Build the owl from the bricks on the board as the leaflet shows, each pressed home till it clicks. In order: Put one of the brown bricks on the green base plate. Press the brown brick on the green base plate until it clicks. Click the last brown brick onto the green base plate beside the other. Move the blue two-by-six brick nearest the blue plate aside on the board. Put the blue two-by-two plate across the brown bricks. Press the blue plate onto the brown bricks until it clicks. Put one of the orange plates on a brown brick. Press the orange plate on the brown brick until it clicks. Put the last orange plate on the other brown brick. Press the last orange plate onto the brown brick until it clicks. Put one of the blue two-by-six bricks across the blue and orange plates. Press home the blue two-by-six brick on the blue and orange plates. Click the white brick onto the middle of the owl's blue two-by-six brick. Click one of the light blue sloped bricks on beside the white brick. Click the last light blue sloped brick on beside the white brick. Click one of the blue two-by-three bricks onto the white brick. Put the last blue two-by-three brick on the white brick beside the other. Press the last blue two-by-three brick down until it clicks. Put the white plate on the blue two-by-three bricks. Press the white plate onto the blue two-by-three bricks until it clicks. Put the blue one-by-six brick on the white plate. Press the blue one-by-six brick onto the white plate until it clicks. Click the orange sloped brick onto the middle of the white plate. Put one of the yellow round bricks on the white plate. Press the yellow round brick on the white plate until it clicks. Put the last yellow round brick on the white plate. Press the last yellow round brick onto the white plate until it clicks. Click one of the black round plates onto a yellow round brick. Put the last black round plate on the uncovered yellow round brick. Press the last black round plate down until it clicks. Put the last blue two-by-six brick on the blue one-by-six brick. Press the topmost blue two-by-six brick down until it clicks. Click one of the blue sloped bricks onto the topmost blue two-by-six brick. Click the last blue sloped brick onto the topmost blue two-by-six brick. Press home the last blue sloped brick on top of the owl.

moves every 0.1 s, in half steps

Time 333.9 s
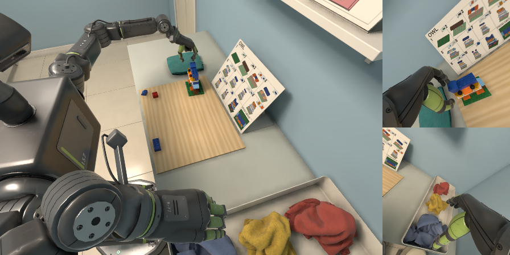C553 R491599272500600501599500515096t515488623i521606624m504606625r487607622l472604602e420553206 L488654484500600500404500473041t515481624i524425625m507425625r490459565l478460558e392603457

L403502474500466500500
L404514473500464500500l500501501
L407522473499464501500
L410526473499464501500
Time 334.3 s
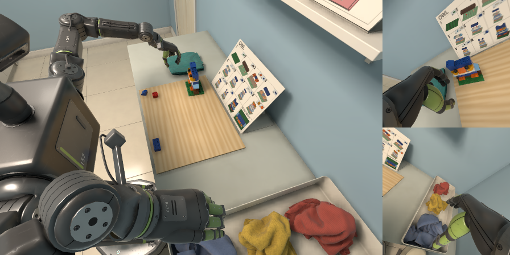C553 R491599272500600501599499515096t515488623i521606624m504606625r487607622l472604602e420553206 L464657478500600500416500446041t515481624i524425625m507425625r490459566l479461560e372593454

L411530474499464501500e441468479
L413534476499464499500e448476478
L414538477499464499500e454478478
L414542477499462501500e458484479
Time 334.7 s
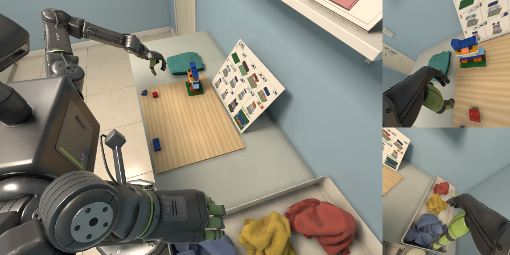C553 R491599272500600501599499515096t515488623i521606624m504606625r487607622l472604602e420552206 L445666473501600500434500425041t515481624i524425625m507425625r490459566l479461560e359587449

L416546479499462501500
L420550477499464501500
L428552480500464500500
L437554483501464501500
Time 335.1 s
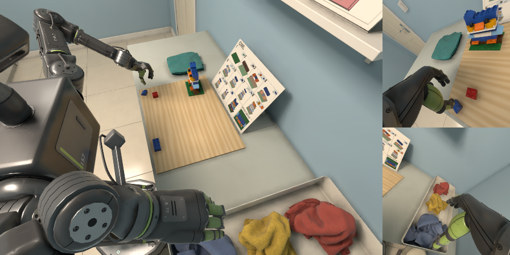C553 R491599272501600501599499515096t515488623i521606624m504606625r487607622l472604602e420553206 L428677469501600500457500410041t515481624i524425625m507425625r490459566l479461560e353586446

L452554488500464503500
L468550489499464501500
L482540495500470500500
L492528497500480500500
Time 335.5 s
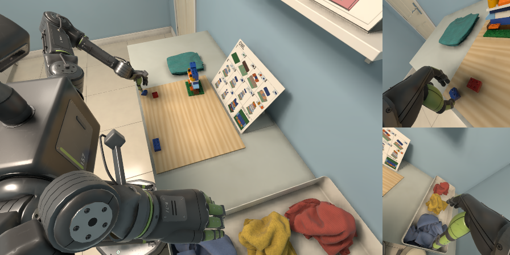C553 R491599272501600501599499515096t515488623i521606624m504606625r487607622l472604602e420553206 L421687467500600500480500402041t515481624i524425625m507425625r490459566l479461560e357590449

L497514497501490501500
L500504500501496501500
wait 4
L501498499
L501500499
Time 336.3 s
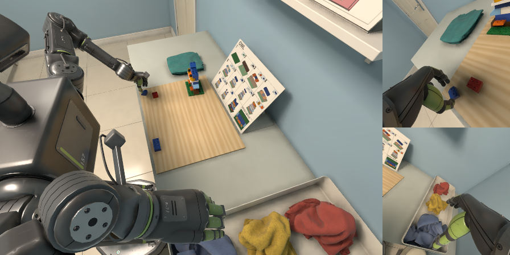C553 R491599272501600501599499515096t515488623i521606624m504606625r487607622l472604602e420553206 L421689467500600500483500401041t515481624i524425625m507425625r490459566l479461560e359591450

hold
L501500499
hold
hold
L499510501499500499500t500501500i500499500m500499500
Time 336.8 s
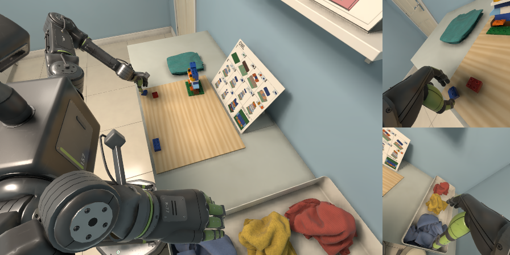C553 R491599272501600501599499515096t515488623i521606624m504606625r487607622l472604602e420553206 L421689467500600500483500401041t515481624i524425625m507425625r490459566l479461560e359591450

L499522501
L499526501
L500526500
L500520500
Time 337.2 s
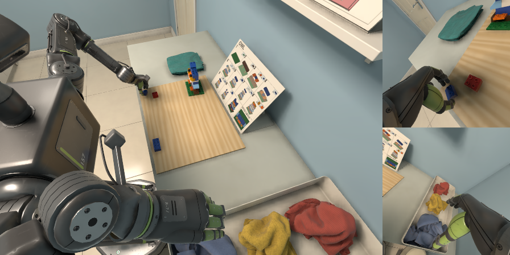C553 R491599272501600501599499515096t515488623i521606624m504606625r487607622l472604602e420553206 L421695468500600500483500401043t515482624i524424625m507424625r490459566l479461560e362593451

L501512499
L501504499
hold
hold
Lt500495500i500505500m500505500
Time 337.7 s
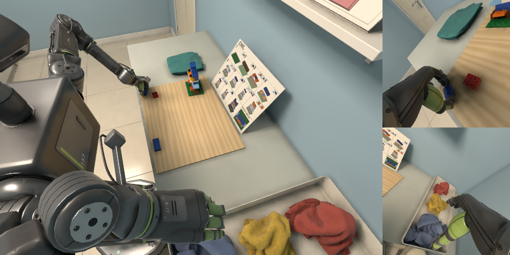C553 R491599272501600501599499515096t515488623i521606624m504606625r487607622l472604602e420553206 L421696467500600500483500401043t515482624i524424625m507424625r490459566l479461560e364594452

hold
Li500505500m500505500
Lt500496500i500505500m500505500
Li500505500m500505500
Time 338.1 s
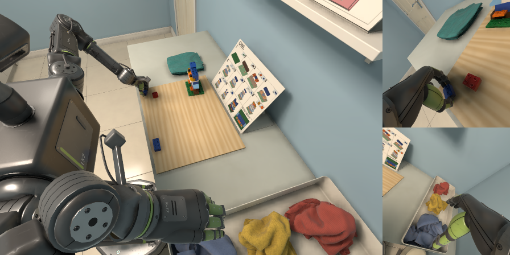C553 R491599272501600501599499515096t515488623i521606624m504606625r487607622l472604602e420553206 L421696467500600500483500401031t515477624i524430625m507431625r490459566l479461560e364594452

Lt500496500i500505500m500505500
Lt501495499i500502499m500502499
Lt502483496i499507498m499507497r500500498l500499498
Lt503471490i498513496m499512495r500500497l501500497
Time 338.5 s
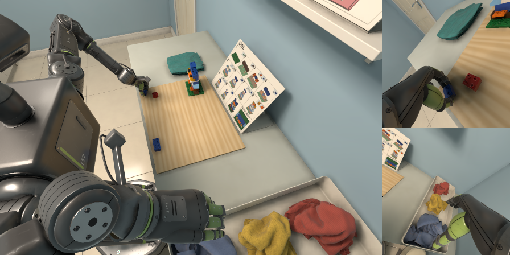C553 R491599272501600501599499515096t515488623i521606624m504606625r487607622l472604602e420553206 L421696467500600500483500401027t515475624i524433625m506433625r490459565l478461559e364594452

Lt503468488i498515495m499514494l501499497
L500490500i498517495m499516494r500500497l501499497
L501476499500502500500t503470489r500500497
L504458499500508500500m500516494r500500497l500500498
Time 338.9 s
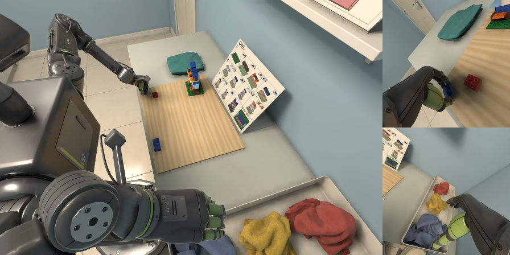C553 R491599272500600501599499515096t515488623i521606624m504606625r487607622l472604602e420553206 L421694468500600500482500402025t515474624i524433625m505433625r490459561l479460555e362593451

L514444497500516500500r500500497l500500498e464484482
L533436499500524500500
L552432500500530500500r500499497l500499498
L565434501500534500500
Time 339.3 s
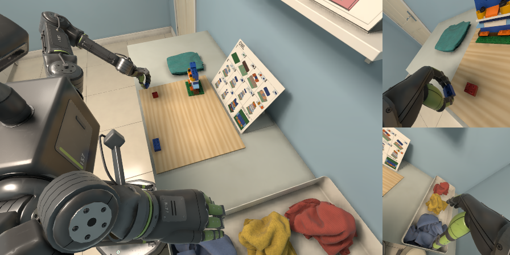C553 R490599272501600501599499515096t515488623i521606624m504606625r487607622l472604602e420552206 L427681468500600500466500406025t515474624i524433625m507433625r490459558l479459553e356589448

L578440500500536500500
L585448502500534500500r499499499l500499499
L588454502500534500500
L589458500501536499500
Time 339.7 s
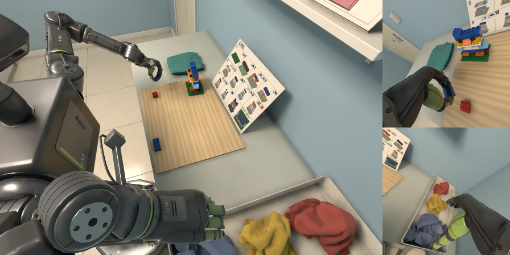C553 R491599272500600501599499515096t515488623i521606624m504606625r487607622l472604602e420552206 L445669468500600499443499418025t515474624i524433625m507433625r490458556l478458551e361590451

L591460499501536499500
L592464500500534500500
L592466500500534500500
L592470500501534499500
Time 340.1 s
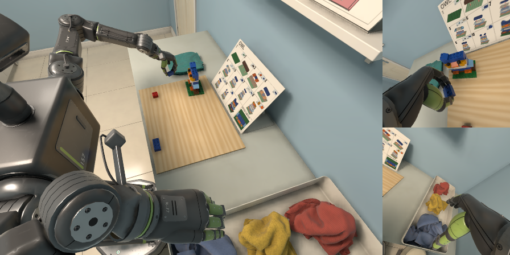C553 R491599272501600501599499515096t515488623i521606624m504606625r487607622l472604602e420552206 L466662468500600499423499436025t515474624i524433625m507433625r490458556l478458551e372595455

L593472502501534499500
L592476500501534499500
L585480499501534499500
L574484499501536499500
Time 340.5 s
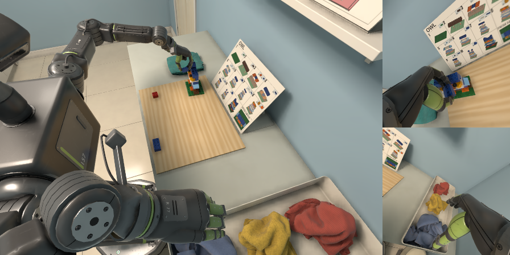C553 R491599272500600501599499515096t515488623i521606624m504606625r487607622l472604602e420552206 L486657469500600499409500458025t515474624i524433625m507433625r490458556l478458551e388602457

L562486498501536499500
L547490500500530497500
L531498501501522499500
L517500500501512499500
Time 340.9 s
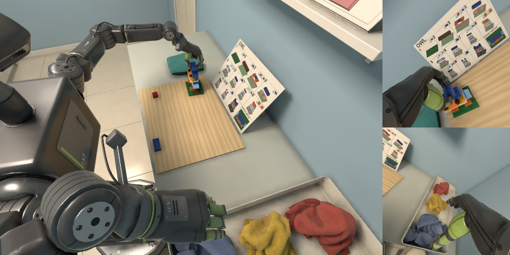C553 R491599272500600501599499515096t515488623i521606624m504606625r487607622l472604602e420552206 L497656469500600499402500480025t515474624i524433625m507433625r490458556l478458551e398605456

L506498497
hold
hold
hold
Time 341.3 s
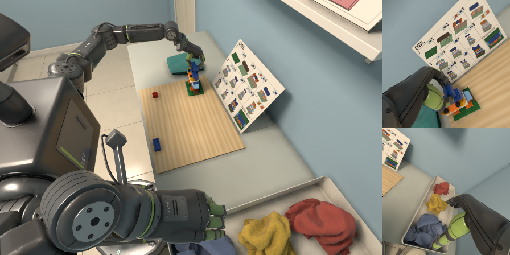C553 R491599272500600501599499515096t515488623i521606624m504606625r487607622l472604602e420552206 L498656469501600499402501481025t515474624i524433625m507433625r490458556l478458551e399606456

hold
hold
L496496499
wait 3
L497506497501502501500
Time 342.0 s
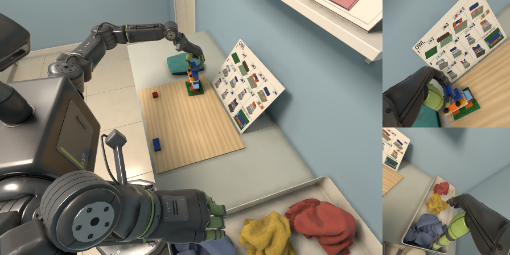C553 R491599272500600501599500515096t515488623i521606624m504606625r487607622l472604602e420552206 L498656469501600499402501481025t515474624i524433625m507433625r490458556l478458551e399606456

L499514496
L499518496500502500500
L497520497e504496501
L499516499
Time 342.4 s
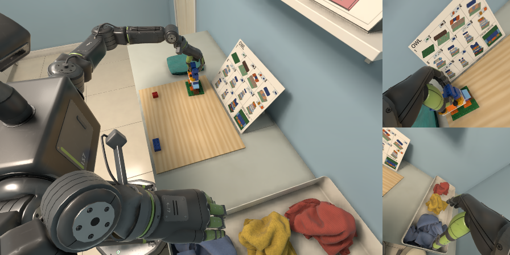C553 R491599272500600501599500515096t515488623i521606624m504606625r487607622l472604602e420553206 L498660468500600500401500483025t515474624i524433625m507433625r490458556l478458551e399606456

L499508499500500500500
L497504497
L499500499
hold
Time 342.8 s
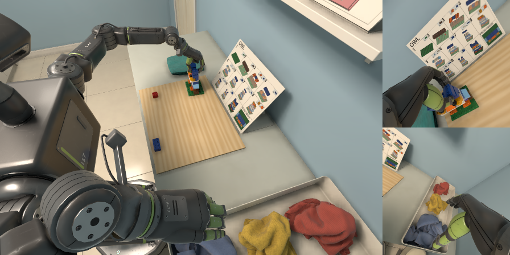C553 R491599272500600501599499515096t515488623i521606624m504606625r487607622l472604602e420553206 L498662469500600500401500483025t515474624i524433625m507433625r490458556l478458551e399606456

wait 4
L499496496
hold
L499496499
hold
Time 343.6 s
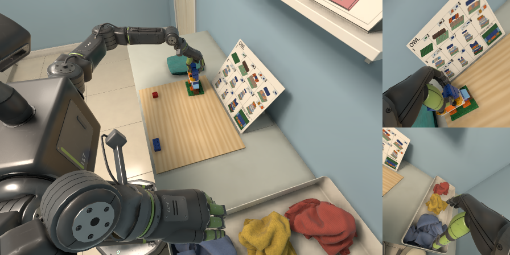C553 R491599272500600501599500515096t515488623i521606624m504606625r487607622l472604602e420553206 L498662468500600500401500483025t515474624i524433625m507433625r490458556l478458551e399606456

hold
L499498499
L500500500499498499500
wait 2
L499500499
L499504499
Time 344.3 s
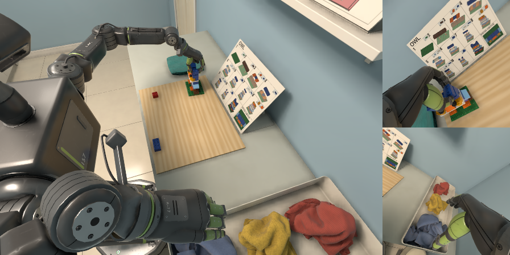C553 R491599272500600501599499515096t515488623i521606624m504606625r487607622l472604602e420553206 L498662469501600499402500482025t515474624i524433625m507433625r490458556l478458551e400606456

L497510497
L497516497
L499522499
L499528499
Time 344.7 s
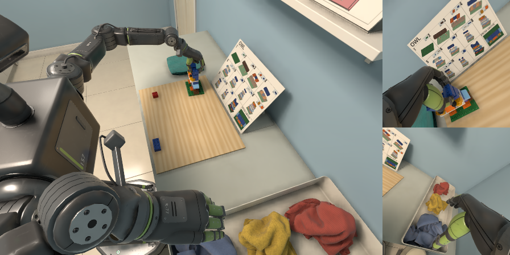C553 R490599272501600501599499515096t515488623i521606624m504606625r487607622l472604602e420553206 L498662469502600499402502482025t515474624i524434625m507434625r490458556l478458551e400606456

hold
hold
L499518499
L499510499
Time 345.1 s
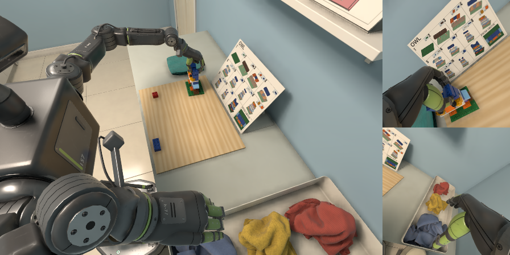C553 R490599272501600501599499515096t515488623i521606624m504606625r487607622l472604602e420553206 L498662469502600499402501482025t515474624i524434625m507434625r490458556l478458551e400606456

L499508499
hold
hold
L497504497
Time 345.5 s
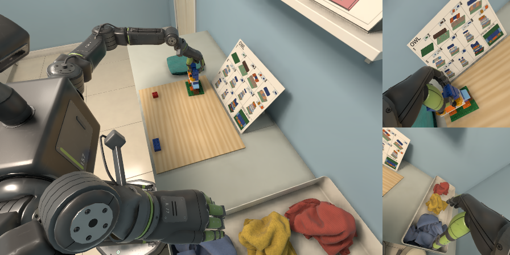C553 R491599272500600501599499515096t515488623i521606624m504606625r487607622l472604602e420553206 L498662469501600499402501482025t515474624i524434625m507434625r490458556l478458551e400606456

L499500499
L499498499
L499496499
hold
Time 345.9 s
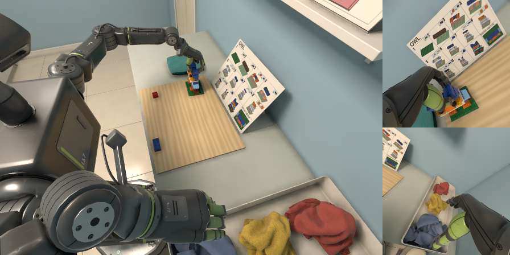C553 R491599272500600501599500515096t515488623i521606624m504606625r487607622l472604602e420553206 L498662469500600499402500482025t515474624i524434625m507433625r490458556l478458551e400606456

hold
hold
L497498497501498499500
L497500497
L497504500
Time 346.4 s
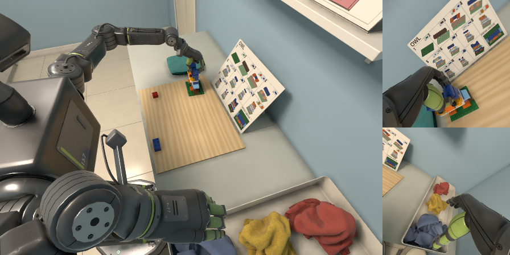C553 R491599272500600501599499515096t515488623i521606624m504606625r487607622l472604602e420553206 L498662469501600499402501481025t515474624i524434625m507433625r490458556l478458551e399606456

L497510500
L497516500
L497522500
L497528500
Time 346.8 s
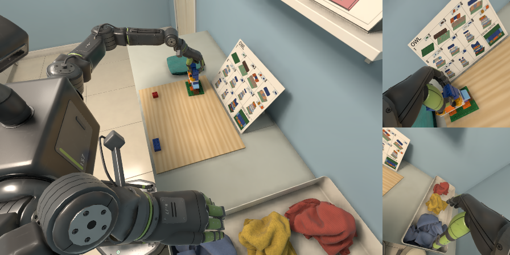C553 R490599272501600501599499515096t515488623i521606624m504606625r487607622l472604602e420553206 L498662469502600500402502481025t514474624i524434625m507433625r490458556l478458551e399606456

hold
hold
L499512501
L497502500
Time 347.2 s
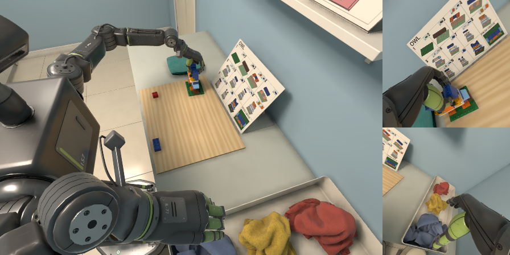C553 R491599272500600501599499515096t515488623i521606624m504606625r487607622l472604602e420553206 L498663468502600499402501481025t514474624i524434625m507434625r490458556l478458551e399607456

L499500501
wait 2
Lt503476492i498511497m499511496r500499499
Lt501492498i499504499m500504499r500499500
L499500499t500501500i500499500m500499500r500501500
Lt500503500i500497500m500497500r500501500
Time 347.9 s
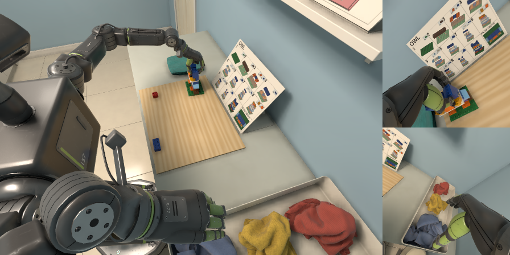C553 R491599272500600501599499515096t515488623i521606624m504606625r487607622l472604602e420553206 L498663468501600499402501481028t514476624i524433625m507433625r490458556l478458551e399606456

Lt500504500i500495500m500495500
Lt500507500i500492500m500492500r500500503l501502502
Lt500505500i500495500m500495500r500501504l500501503
L499496499t501502500r500501508l500502505
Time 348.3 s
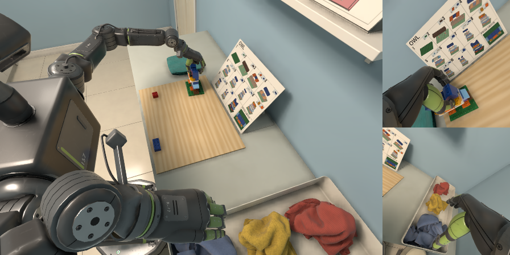C553 R491599272500600501599500515096t515488623i521606624m504606625r487607622l472604602e420553206 L498664469501600499402501481040t514481624i524426625m507426625r490459558l479459552e399607456

L499494499r500501506
L499482499
L499468499r500500502l501500502
L499460499
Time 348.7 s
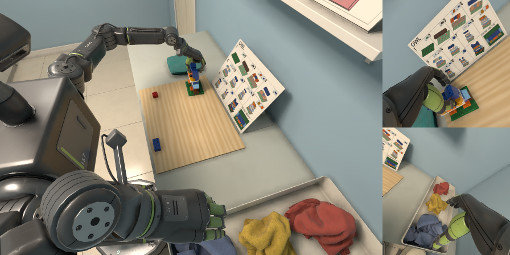C553 R491599272500600501599500515096t515488623i521606624m504606625r487607622l472604602e420553206 L498660469501600499402501481041t515482624i524425625m507425625r490460565l478461557e399606456

L503460497l500500502
L516472499
L528482501501502501500t500499500l500500501
L530494499
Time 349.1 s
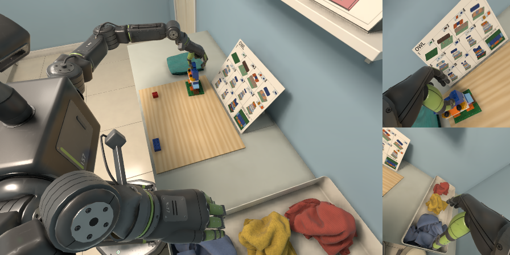C553 R491599272500600501599499515096t515488623i521606624m504606625r487607622l472604602e420553206 L501654469500600500402500482041t515482624i524425625m507425625r490460566l478461559e403606456

L526498498
L513500499
hold
hold
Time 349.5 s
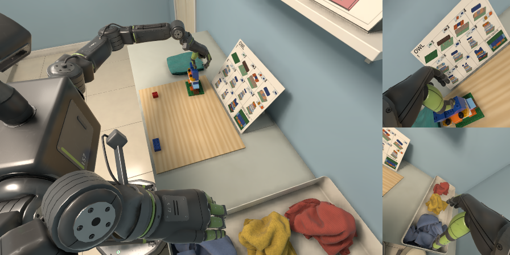C553 R491599272500600501599500515096t515488623i521606624m504606625r487607622l472604602e420553206 L505655469500600500402500482041t515481624i524425625m507425625r490460566l478461559e406607455

L499496499
hold
L500498497
L497508497
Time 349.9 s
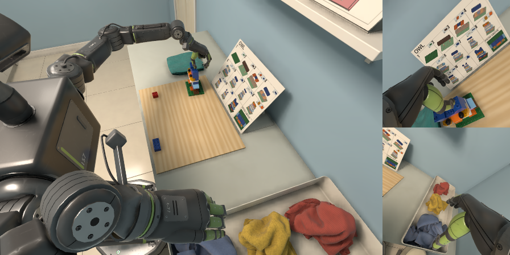C553 R491599272500600501599500515096t515488623i521606624m504606625r487607622l472604602e420553206 L505655469500600500402500482041t515481624i524425625m507425625r490460566l478461559e406607455

L494518497
L496522499
L497520497
L499518499
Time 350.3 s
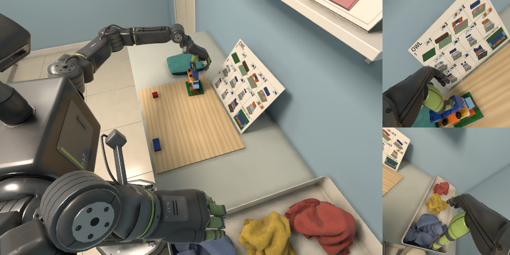C553 R491599272500600501599499515096t515488623i521606624m504606625r487607622l472604602e420553206 L505659469501600500402501482040t515480624i524425625m507425625r490460566l478461559e406608455

L496522499
L497528500501502501500t500502501
L497534500
Lt500504502
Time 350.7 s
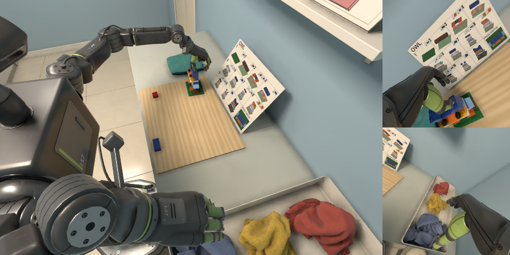C553 R490599271501600501599499515096t515488623i521606624m504606625r487607622l472604602e420553206 L505659468501600500402501482039t514479623i524425625m507425625r490460566l478461559e407608455

L499532501
L499518501t501505502
L497504503
L497498503t502506502
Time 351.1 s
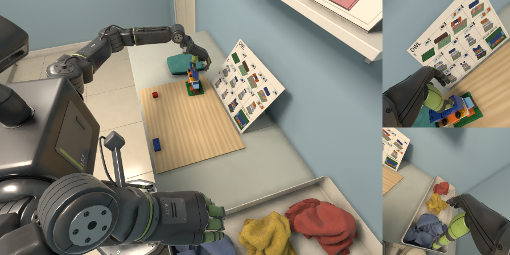C553 R491599272500600501599499515096t515488623i521606624m504606625r487607622l472604602e420553206 L505659468499600500402499483039t515479624i524425625m507425625r490460566l478461559e407608455

L497492500
L496484499t500505501
L496480499t500504500
L497482497t500501499
